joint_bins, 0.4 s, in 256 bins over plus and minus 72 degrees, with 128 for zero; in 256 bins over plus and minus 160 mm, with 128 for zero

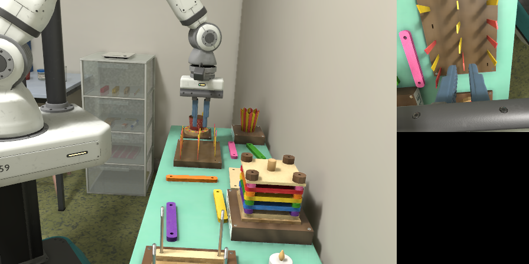R joints -70 27 117 0 36 109, 219 432 766, 0 0 -100, -63 -77 0, 15. Torso joints 357. Camera 932 -148 1040, -74 60 -31, 61 79 5

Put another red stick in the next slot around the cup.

128 129 128 128 127 128 37 128
